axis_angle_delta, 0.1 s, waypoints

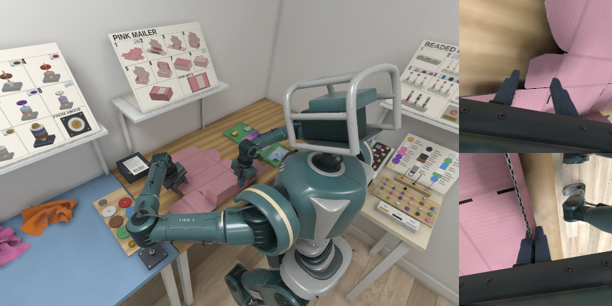R 352 -19 855, -1 10 -100, -100 -8 1, 3. L 509 207 859, 2 -33 -95, 7 -94 33, 50. Base. Camera -138 529 1663, 55 -52 -65, -65 -76 5

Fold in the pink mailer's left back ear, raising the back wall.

right position: 0.0 0.0 -0.2; rotation: 0.94 0.31 -0.13 1.2; gripper: 0.0
left position: 0.0 -0.5 -1.2; rotation: 0.68 0.15 0.72 0.5
base: -0.1 0.0 0.0
